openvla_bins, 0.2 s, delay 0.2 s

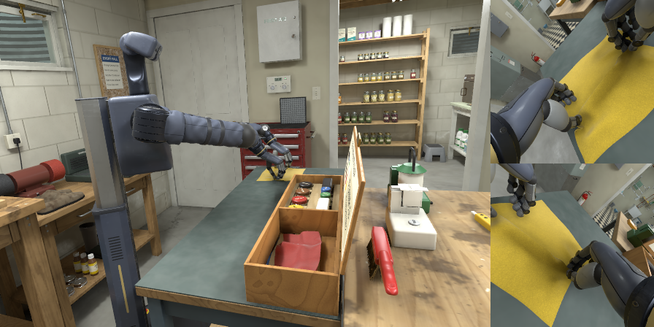R 148 65 1478, 10 96 24, 99 -8 -9, 0, tips 15 43 122, 19 57 125, 4 58 124, -13 53 122, -28 56 110. L 197 18 1646, 9 97 23, -84 -5 54, 31, tips 15 -24 125, 21 -70 126, 4 -69 125, -13 -70 122, -28 -71 109. Base. Camera 432, -7 -97 -25

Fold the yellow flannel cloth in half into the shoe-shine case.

127 124 127 128 128 128 0 128 128 128 128 128 128 128 128 128 128 128 128 128 128 128 128 126 127 126 127 124 106 128 128 128 128 128 128 128 128 128 128 128 128 128 128 128 128 128 128
